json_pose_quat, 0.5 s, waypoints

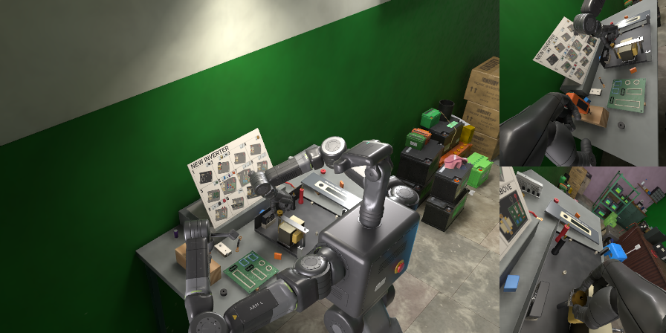R 482 -156 117, 0 0 -100, -26 -96 0, 11, tips 13 28 124, 16 63 125, 6 45 63, -10 43 56, -22 42 51. L 375 298 273, 0 0 -100, -70 71 0, 20, tips 17 -22 107, 17 -72 108, 6 -43 74, -10 -40 66, -21 -39 59. Base. Camera -497 940 1375, 59 -56 -57, -69 -72 -1
{"right": {"position": [0.482, -0.156, 0.117], "rotation": [0.000, 0.991, -0.133, 0.001], "gripper": 0.011, "thumb": [0.013, 0.028, 0.124], "index": [0.016, 0.063, 0.125], "middle": [0.006, 0.045, 0.063], "ring": [-0.010, 0.043, 0.056], "little": [-0.022, 0.042, 0.051]}, "left": {"position": [0.375, 0.298, 0.273], "rotation": [0.001, -0.381, 0.924, 0.001], "gripper": 0.020, "thumb": [0.017, -0.022, 0.107], "index": [0.017, -0.072, 0.108], "middle": [0.006, -0.043, 0.074], "ring": [-0.010, -0.040, 0.066], "little": [-0.021, -0.039, 0.059]}, "base": [0.000, 0.000, 0.000]}

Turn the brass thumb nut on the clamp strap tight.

{"right": {"position": [0.484, -0.156, 0.117], "rotation": [-0.002, 0.988, 0.153, 0.000], "gripper": 0.017, "thumb": [0.013, 0.023, 0.124], "index": [0.015, 0.067, 0.126], "little": [-0.021, 0.042, 0.051]}, "left": {"gripper": 0.021, "index": [0.016, -0.072, 0.108], "middle": [0.006, -0.044, 0.074], "ring": [-0.010, -0.040, 0.065], "little": [-0.021, -0.039, 0.060]}}
